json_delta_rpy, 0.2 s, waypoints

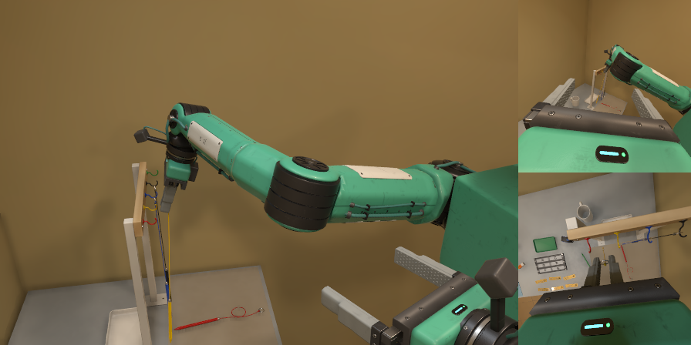R 604 -532 1332, 33 -6 -94, -19 -98 -1, 16. L 466 64 1542, 28 -96 -7, -96 -28 -1, 110. Camera 731 417 1895, -31 -83 -46, -94 35 0

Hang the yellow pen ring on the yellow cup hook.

{"right": {"position": {"x": -0.8, "y": -17.7, "z": -1.5}, "grip": 0.09}, "left": {"position": {"x": 0.2, "y": 0.0, "z": -0.1}}}
